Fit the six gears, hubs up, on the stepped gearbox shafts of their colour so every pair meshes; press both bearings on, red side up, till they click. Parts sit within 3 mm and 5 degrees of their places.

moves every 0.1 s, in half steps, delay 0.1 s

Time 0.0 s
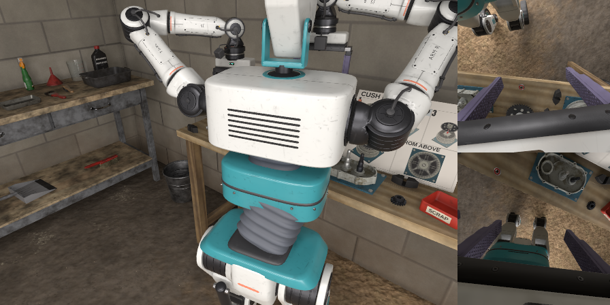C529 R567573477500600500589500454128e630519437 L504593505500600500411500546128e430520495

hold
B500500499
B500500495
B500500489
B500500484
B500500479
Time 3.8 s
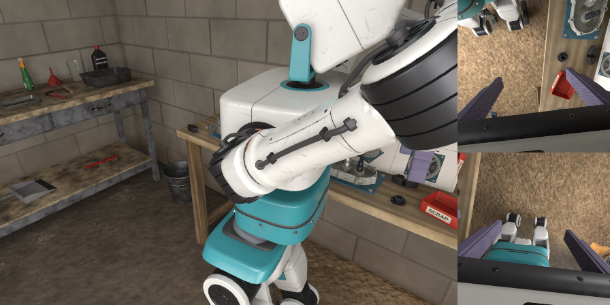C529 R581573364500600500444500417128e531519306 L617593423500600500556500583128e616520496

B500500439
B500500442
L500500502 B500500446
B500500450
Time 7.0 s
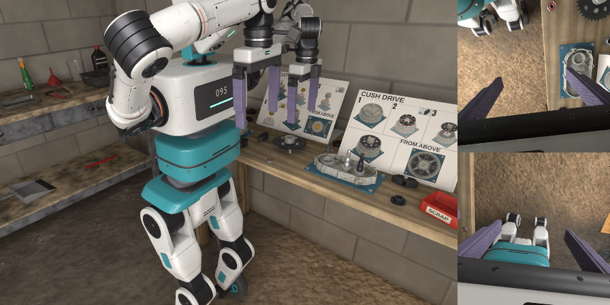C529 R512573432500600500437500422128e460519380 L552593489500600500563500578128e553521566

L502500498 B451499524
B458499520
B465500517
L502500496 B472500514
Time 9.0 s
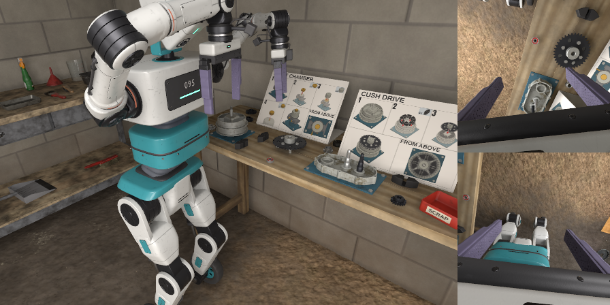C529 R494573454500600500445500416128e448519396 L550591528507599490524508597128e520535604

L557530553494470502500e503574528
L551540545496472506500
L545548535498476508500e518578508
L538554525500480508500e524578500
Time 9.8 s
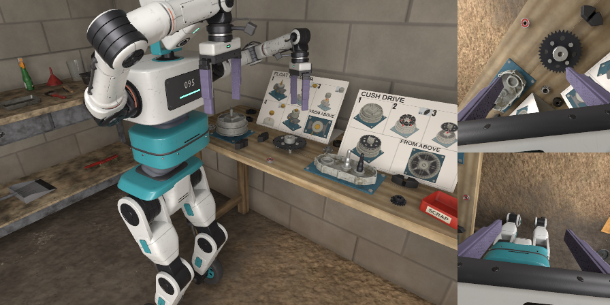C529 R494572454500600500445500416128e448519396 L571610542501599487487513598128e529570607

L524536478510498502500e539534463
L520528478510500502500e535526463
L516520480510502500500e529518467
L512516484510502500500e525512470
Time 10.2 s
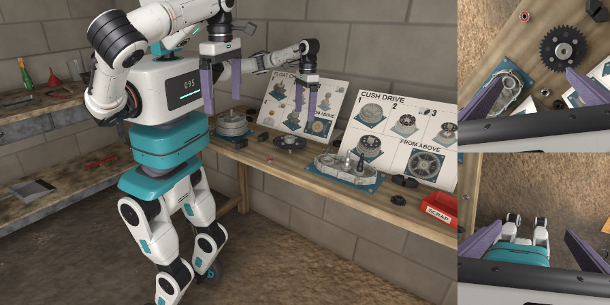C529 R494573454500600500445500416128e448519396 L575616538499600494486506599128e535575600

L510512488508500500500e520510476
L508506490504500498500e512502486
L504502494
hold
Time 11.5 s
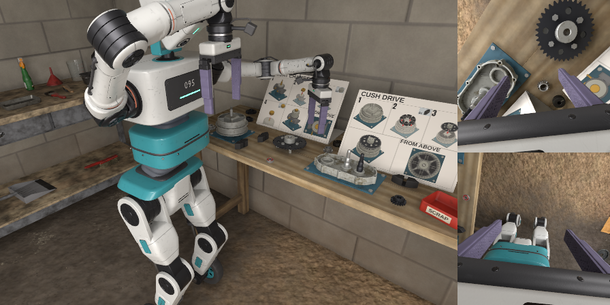C529 R494573454500600500445500416128e448519396 L589631539499600500487500599088e540579594

L546550519
L534536515
L518520508
hold
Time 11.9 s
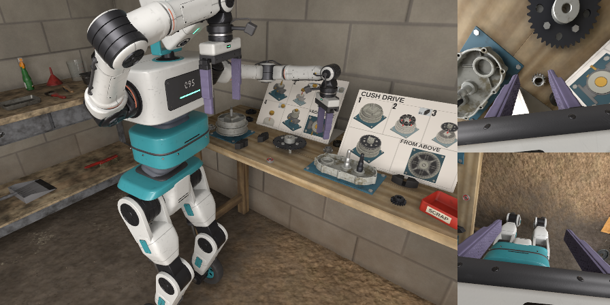C529 R494573454500600500445500416128e448519396 L598641544500600500487500599058e541583592

L502500500
hold
L504500502502500500490
L516510506
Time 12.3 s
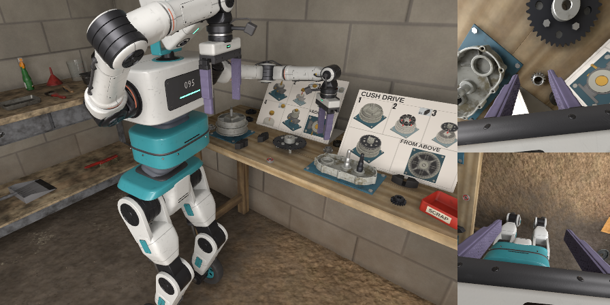C529 R494573454500600500445500416128e448519396 L598641544500600500487500599058e541583592

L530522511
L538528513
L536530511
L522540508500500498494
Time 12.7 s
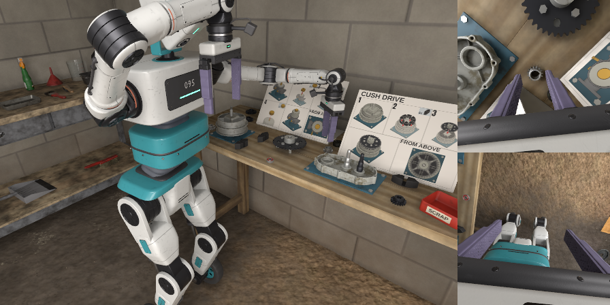C529 R494573454500600500445500416128e448519396 L605646546499600500487500599048e543584589

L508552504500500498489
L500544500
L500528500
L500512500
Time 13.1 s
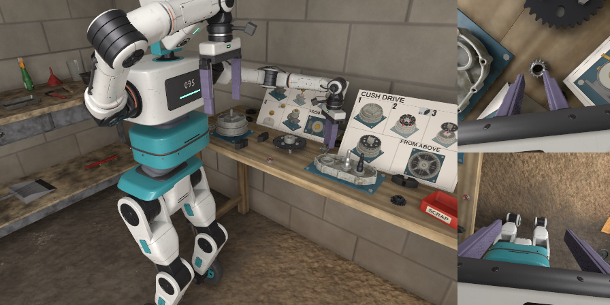C529 R494573454500600500445500416128e448519396 L607655547500600500487500599037e543587587

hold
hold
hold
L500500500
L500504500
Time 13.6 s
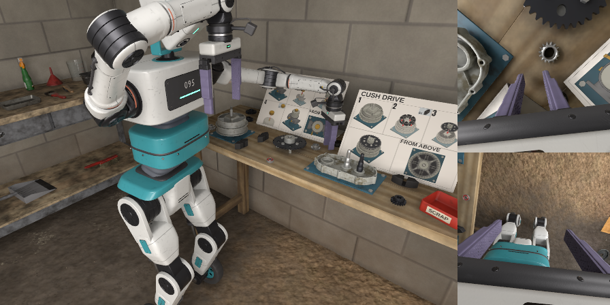C529 R494573454500600500445500416128e448519396 L607656547500600500487500599037e543588587

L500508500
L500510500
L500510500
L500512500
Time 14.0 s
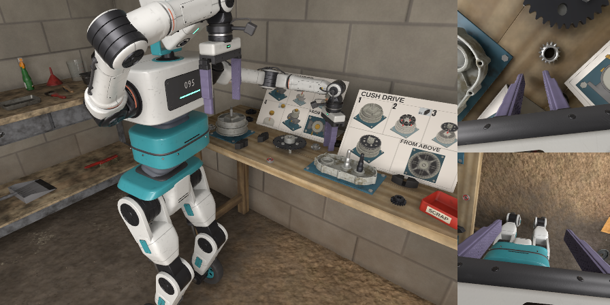C529 R494573454500600500445500416128e448519396 L607658547500600500487500599037e543588587

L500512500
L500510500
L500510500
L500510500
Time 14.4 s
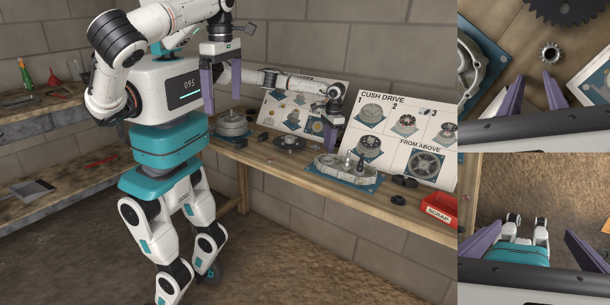C529 R494573454500600500445500416128e448519396 L607661547500600500487500599037e543589586

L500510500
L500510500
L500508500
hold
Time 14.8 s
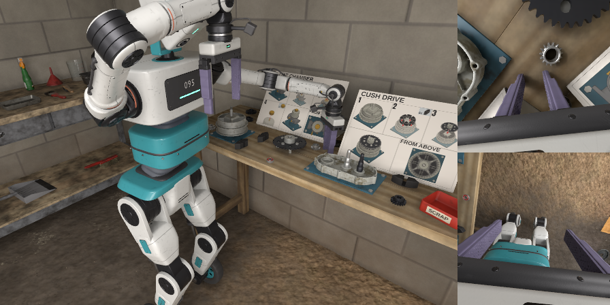C529 R494573454500600500445500416128e448519396 L607662547500600500487500599037e543589586

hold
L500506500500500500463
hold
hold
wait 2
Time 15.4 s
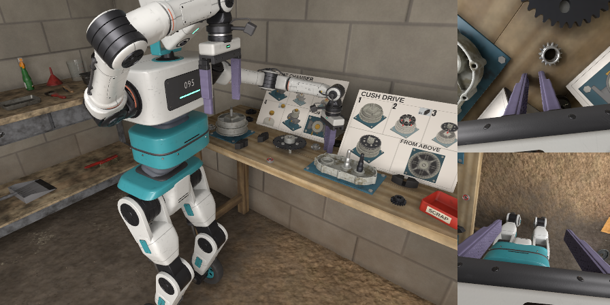C529 R494573454500600500445500416128e448519396 L607662547500600500487500599010e543589586

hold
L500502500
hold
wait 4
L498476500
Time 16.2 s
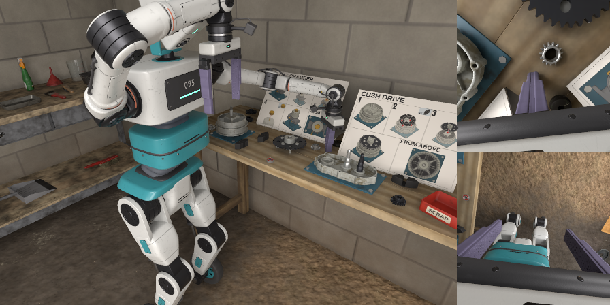C529 R494573454500600500445500416128e448519396 L607662547500600500487500599000e543589586

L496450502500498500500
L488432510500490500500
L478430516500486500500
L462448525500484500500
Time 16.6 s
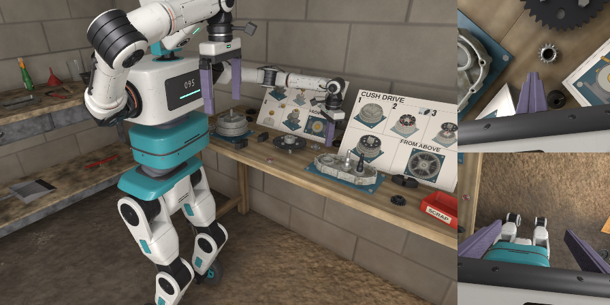C529 R494573454500600500445500416128e448519396 L605653547500600500484500599000e542586589

L451472531500484500540
L456500527498486502540
L472520519498490502540
L486520510500494502540
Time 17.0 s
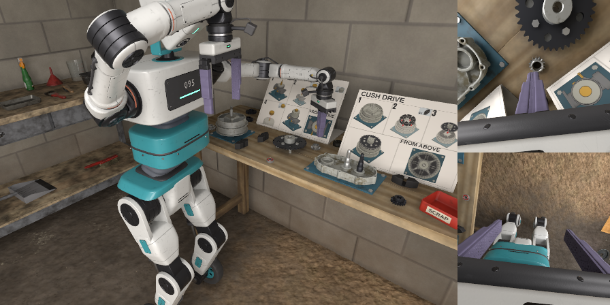C529 R494573454500600500445500416128e448519396 L597646553501600500473500596008e536580599

L494508504500498502528
hold
L500500500500500500500
hold
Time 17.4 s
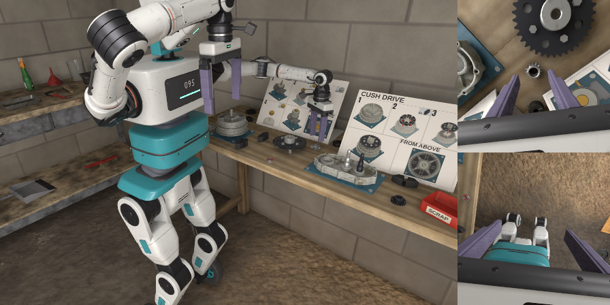C529 R494573454500600500445500416128e448519396 L595649555500600500470500595058e535579600

hold
L500524498500500500486
L500546498
L500548500
L502536500
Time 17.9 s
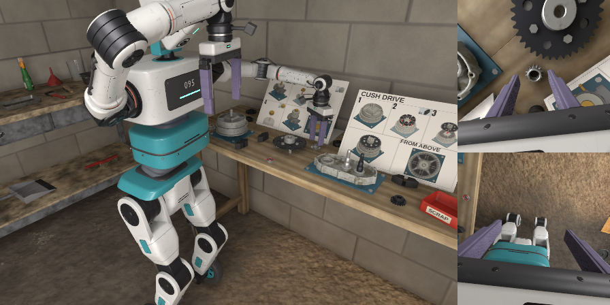C529 R494573454500600500445500416128e448519396 L595656554500600500470500595058e535581600

L500522500
L500512500
hold
hold
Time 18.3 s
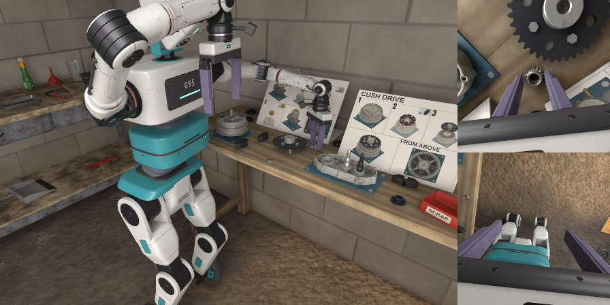C529 R494573454500600500445500416128e448519396 L595659554500600500470500595044e535582599

L500500500500500500460
L500500500500500500460
L500500500500500500490
L500500500500500500490
L500500500500500500490
hold
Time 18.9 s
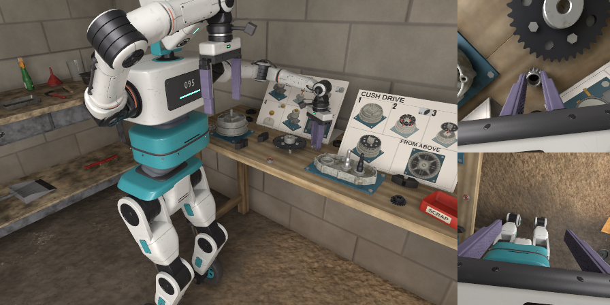C529 R494573454500600500445500416128e448519396 L595659554500600500470500595029e535582599

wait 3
L500466496
L502430490500498500500
L508412474500496500500
L513414454500494500500
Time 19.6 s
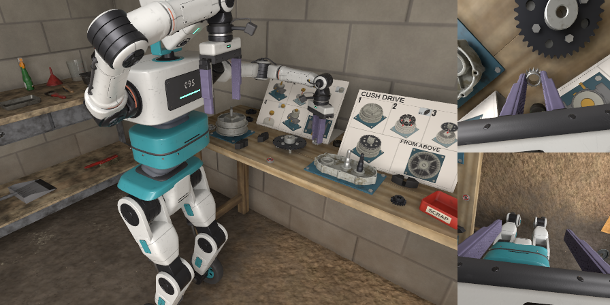C529 R494573454500600500445500416128e448519396 L595647552501600500469501595029e536580598

L521428430500492502500
L524446414500492502500
L526456406502494500500
L526460404500494498500
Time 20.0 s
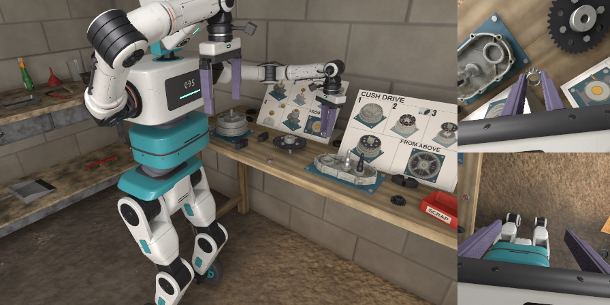C529 R494573454500600500445500416128e448519396 L600635537499600500464500593029e544583588

L526464402500494498500e542484413
L528470399500492498500e536476411
L530480397500492498500
L528496401500494498500
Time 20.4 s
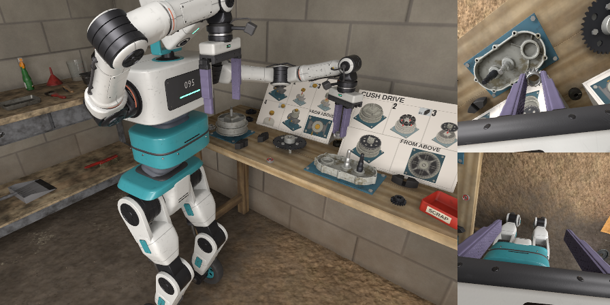C529 R494573454500600500445500416128e448519396 L606627512499600501458499591029e555580562

L523512420498496498500
L517520442498496498500
L509516472
hold
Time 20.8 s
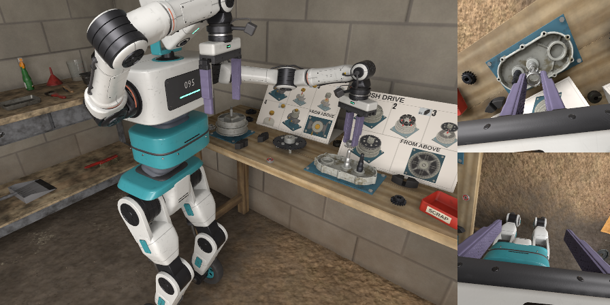C529 R494573454500600500445500416128e448519396 L610630499500600500456500590029e556579548

L500500500
hold
hold
L498504502
L496512502
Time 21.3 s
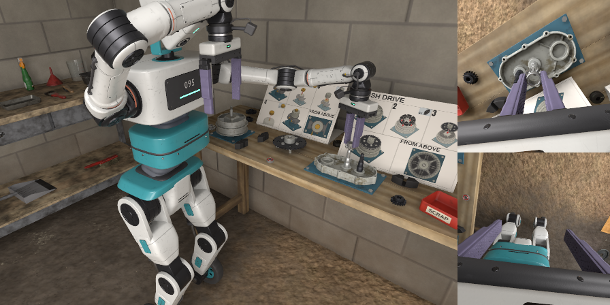C529 R494573454500600500445500416128e448519396 L610630499500600500456500590029e556580549

L498534502
L498554500
L500564500
L500562500500504500500
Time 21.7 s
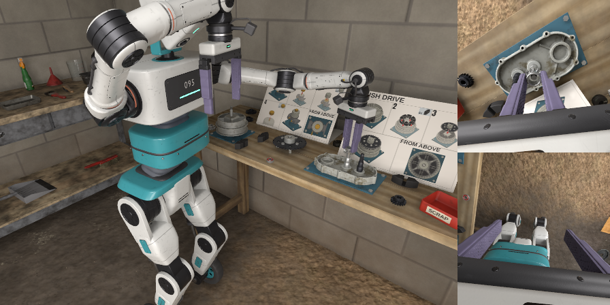C529 R494573454500600500445500416128e448519396 L609637499500600500456500590029e556583550

L500542500500516500500
L500518500500530500500
L500506500500538500500
L502506500500538500500
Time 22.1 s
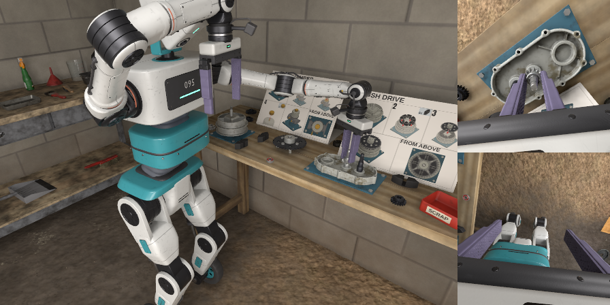C529 R494573454500600500445500416128e448519396 L609646499500600500467500594029e555586550

L502506500500538500500
L502504500500536498500
L502502502500522498500
hold
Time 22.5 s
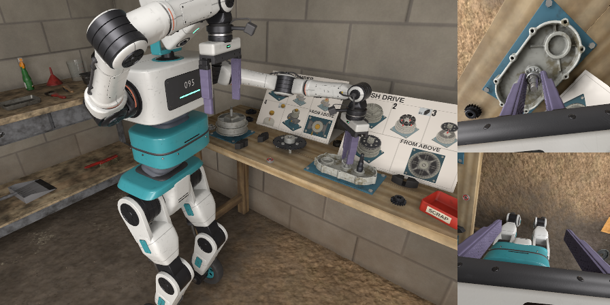C529 R494573454500600500445500416128e448519396 L609648499500600500497500600029e555586550

hold
L500508500
L500514500
L500516500
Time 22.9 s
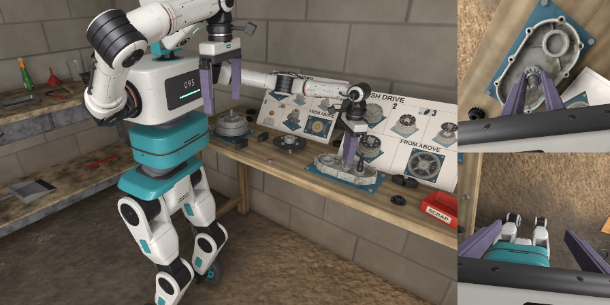C529 R494573454500600500445500416128e448519396 L609648499500600500498500600029e555586551

L500512500500500500513
hold
hold
hold
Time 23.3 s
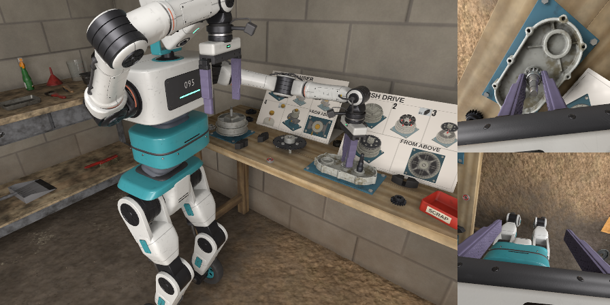C529 R494573454500600500445500416128e448519396 L609651499500600500498500600042e555587551

hold
hold
R489516472500506500500 L500466500
R477532442500512500500 L498428502500498500500
R467542423500516500500 L488406508500492500500
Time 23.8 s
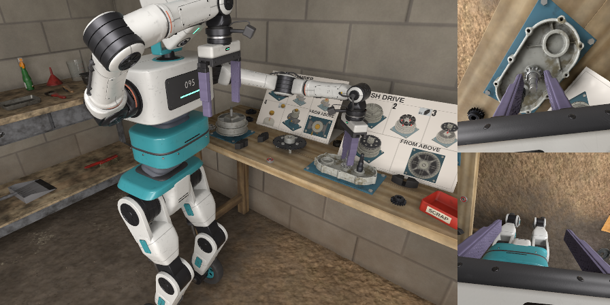C529 R493575450500600500443500418128e447520394 L609646499500600500498500600042e555586551

R462544417500518500500e433536443 L474408522500488500500e503478530
R460546417500520500500e427540447 L457434549500484500500e493486566
R458548417500518500500e425544453 L435466571500480502516e484488600
R456548417498518502500 L423484581500480502500
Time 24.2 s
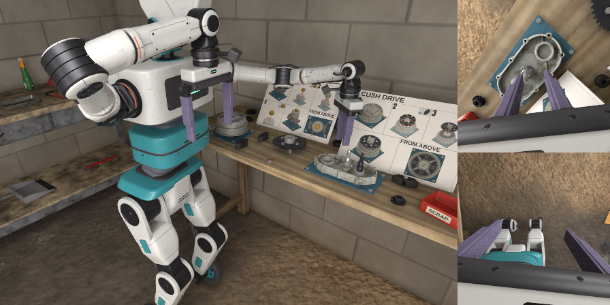C529 R484585432501600501432501427128e433529381 L602629506501600500488500599042e555581559

R453546419498520502500 L424490583500480502500
R451546421498520502500 L426492585500480504500
R449548421500518500500 L428492587500480504500
R447548423498518500500 L432492589500480504500
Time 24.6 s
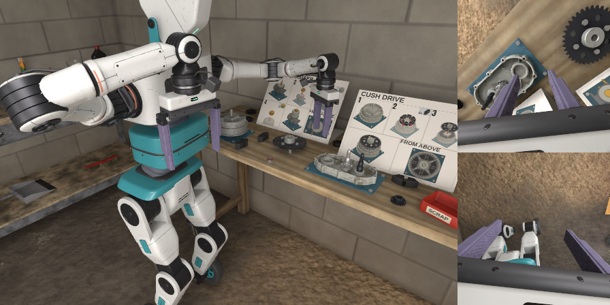C529 R474596414500600501422501438128e415541373 L586626525501600500473501596058e547579583

R443548423498518502500e410552498 L432492591500480504500
R443546425498518502500e410550506 L434492591500478502500
R441546427498520500500 L436492593500478502500
R439548429498520500500 L440490595500480504500
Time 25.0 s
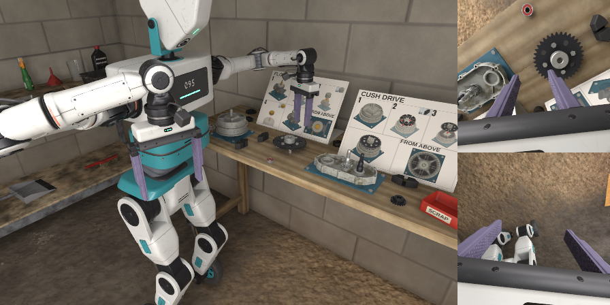C529 R461606397500600501414501449128e394553372 L572624545501600500458501591058e532571604

R437548431498518502500 L442490595500480504500
R435548433498518502500 L446490597500480502500e389438548
R435546437498518500500 L448490599500480502500e387446536
R443538447498516500500 L450490599500480502500e390456524
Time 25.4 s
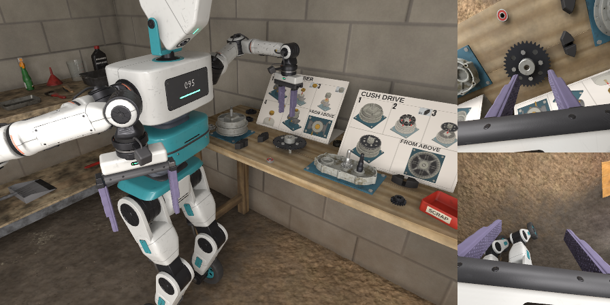C529 R445618381501600501407501464128e372568380 L558622569501600499443501582058e502553620

R459528461500512502500 L452490601502480502500e394462514
R480514478 L456490601502480502500e400474508
R494504492498502500500 L458490603500480500500e406482500
L462490605500480500500e416488496
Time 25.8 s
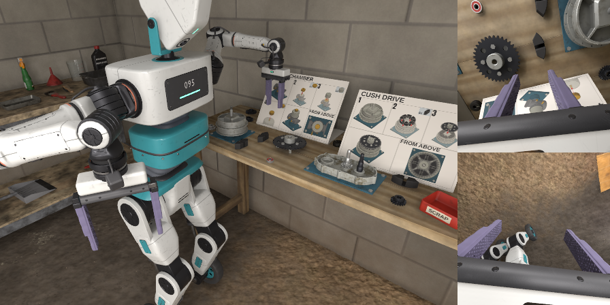C529 R440622375500600501405500469128e367571384 L549620588500600500433501574058e485548622

L464490605502480502500e430492493
L466490605502480502500e444498493
L468490607502480500500
L472490609502480500500
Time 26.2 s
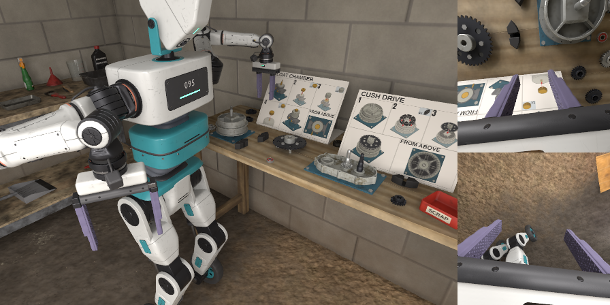C529 R440622375500600500405500469128e367571384 L541618611500600499422501563058e468546621

L474488608502478502500
L478488606502478502500
L480492608502480500500
L482500608502480500500
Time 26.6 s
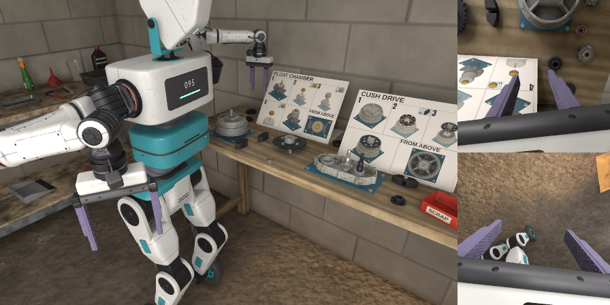C529 R440622375500600500405500469128e367571384 L535615638500600499412500548058e463546619

L484512606502480500500
L490532602502480500500
L492552594502480500500
L496570584502480500500e538542515
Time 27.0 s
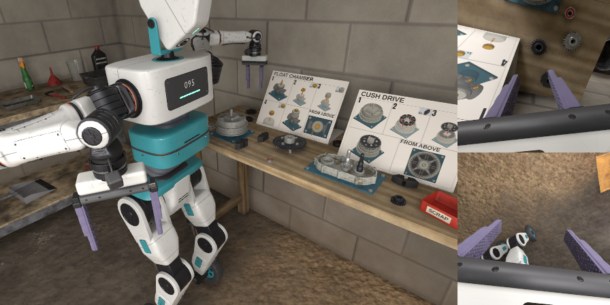C529 R440622375500600500405500469128e367571384 L532620658500600499406501535058e466548621

L497580576502480500500e540546513
L499590564504480500500e538550511
L501594554504480500500
R500500500 L503580540502484500500
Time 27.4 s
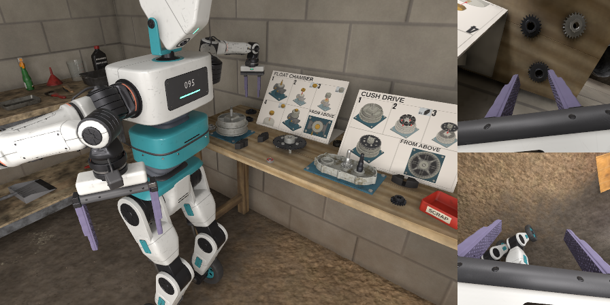C529 R440622376500600500405500469128e367571384 L531638673500600499402500521058e475558624

L503560530502488500500
L504532516
L504510504
hold
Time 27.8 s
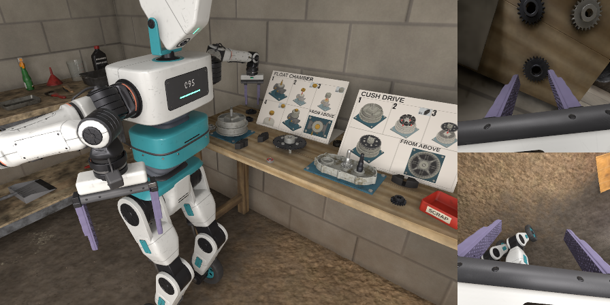C529 R440622376500600500405500469128e367571384 L531649679500600499401500513058e482566624

hold
L492512500500500500490
L486524498500500500486
L490528498
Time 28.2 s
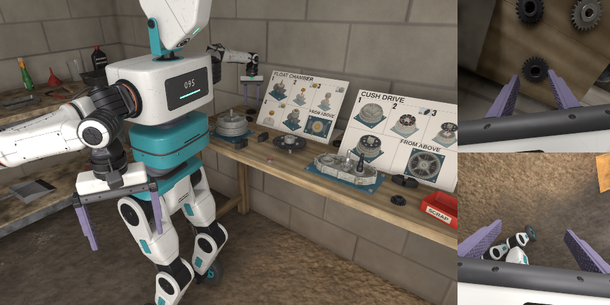C529 R440622375500600500405500469128e367571384 L530650679500600500401500513058e481566624

L498528498
L502530500
L502530500
L500522500
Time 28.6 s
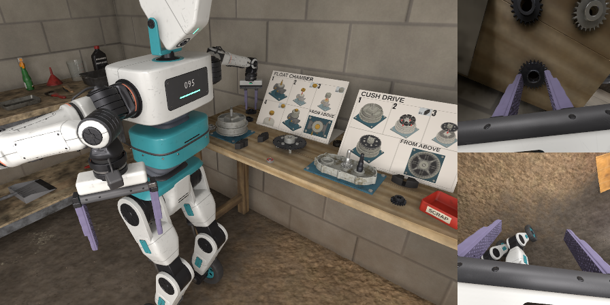C529 R440622376500600500405500469128e367571384 L530657679500600500401500514044e481569624

L500510500
L500504500
hold
hold
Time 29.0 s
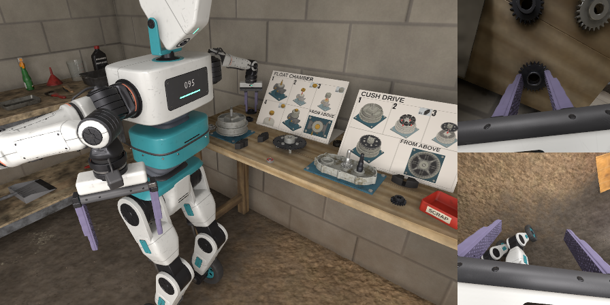C529 R440622376500600500405500469128e367571384 L530659678500600500401500514044e482571624

L500500500500500500460
L500500500500500500460
L500500500500500500460
hold
L500500500500500500460
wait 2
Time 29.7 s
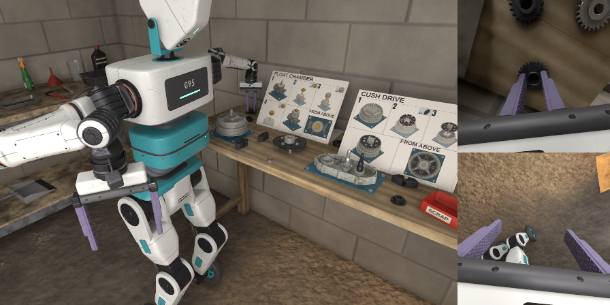C529 R440622376500600500405500469128e367571384 L530659678500600500401500514029e482571624

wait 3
L500468496
L500432490500502500500
L498412476500506500500e464452499
L499406460500508500500e454450495
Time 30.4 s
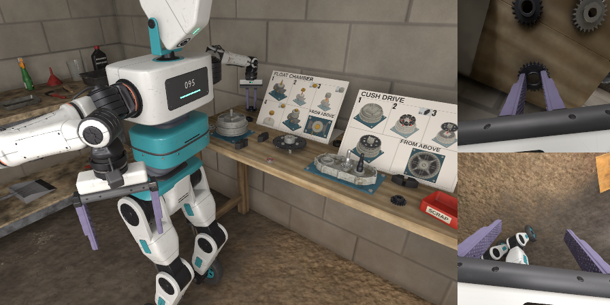C529 R440622376500600500405500469128e367571384 L529652678500600500401500514029e479566624

L499406454500510500500
L501408448498510500500
L503418436498510500500
L503430424498508500500
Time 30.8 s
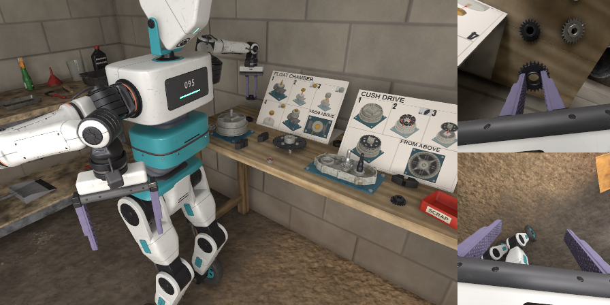C529 R440622376500600500405500469128e367571384 L529632668500600501402500521029e470555623

L502444414498508500500
L504460406498510500500e466480487
L508480400498510500500
L510494396498510500500
